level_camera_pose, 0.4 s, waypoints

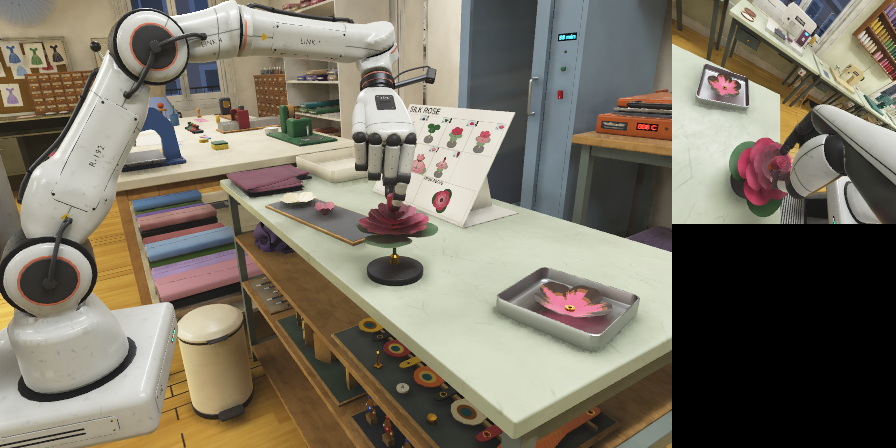R 94 234 792, -5 100 3, 8 3 -100, 18, tips 21 39 177, 21 94 178, 9 62 95, -14 58 86, -31 57 77. Base. Camera 398, -2 34 94, 100 6 0
R523558448495600503508503400018t500500500i500500500m500500500r500500500l500500500 B500500500

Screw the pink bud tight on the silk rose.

R523554448495600502509503400022t500496500i499504500m500499506r500500507l501499505
